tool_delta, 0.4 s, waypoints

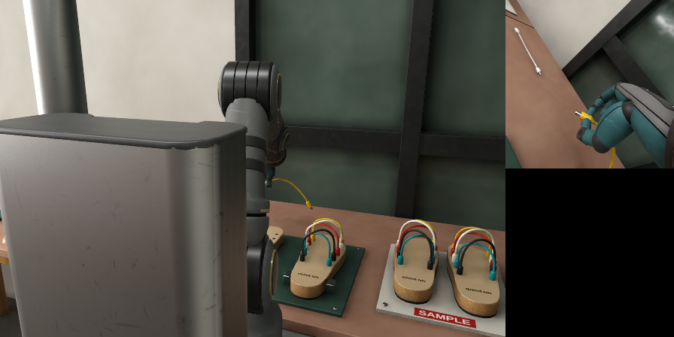R 43 326 1064, 4 97 23, 6 -23 97, 0, tips 15 30 90, 15 46 92, 5 38 52. Base. Camera 454, 0 26 97, 100 1 0

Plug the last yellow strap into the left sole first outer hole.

R523456486499472486500t504525480i506477479m500500500 B500500500
